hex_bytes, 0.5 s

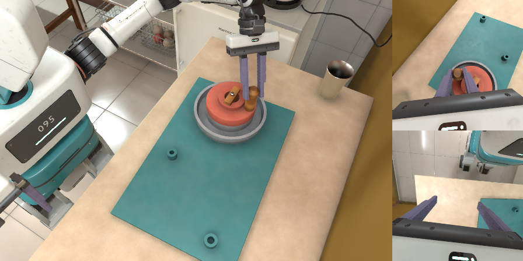R -347 614 156, 0 100 0, 55 0 84, 128. L 159 669 556, 10 86 -49, -98 0 -20, 32. Camera 1837, 0 84 54, 100 0 0

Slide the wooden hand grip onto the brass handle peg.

8008008008008008000008058017F9800800800954
